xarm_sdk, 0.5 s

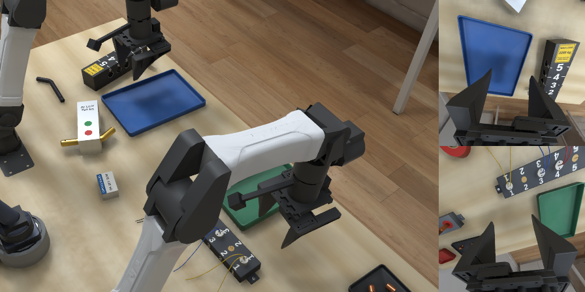R 397 -294 115, -2 5 -100, 9 100 5, 75. L 394 295 105, 0 1 -100, -2 100 1, 75. Camera -10 -654 881, 42 56 -72, 83 -56 4
right.set_servo_cartesian([396.8, -293.6, 115.4, 177.4, -1.6, 175.1])
right.set_gripper_position(850)
left.set_servo_cartesian([393.8, 295.2, 105.4, 179.3, 0.1, -178.6])
left.set_gripper_position(850)

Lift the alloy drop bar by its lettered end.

left.set_servo_cartesian([372.6, 291.8, 104.5, 182.6, 2.5, -195.3])
